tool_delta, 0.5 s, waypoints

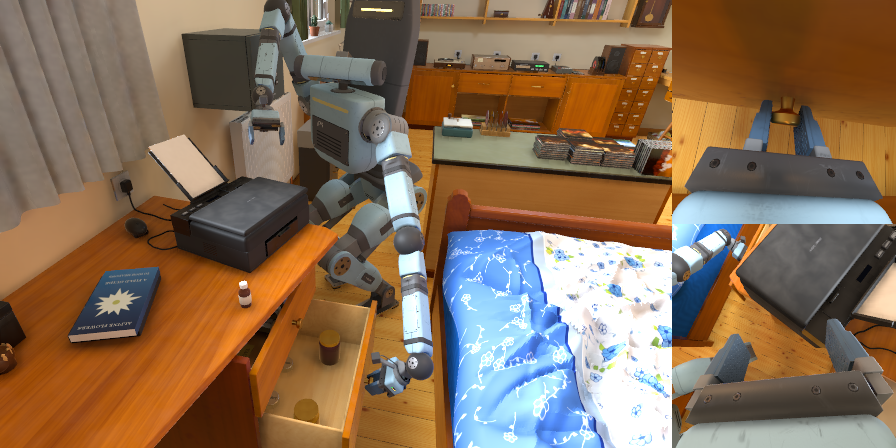R -235 428 1341, 15 69 -71, -94 -12 -32, 94. L 123 1019 803, -72 67 17, 23 0 97, 30. Camera 1102, 1 50 87, 100 -1 0

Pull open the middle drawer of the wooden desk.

R500500500 L495501493499499499528
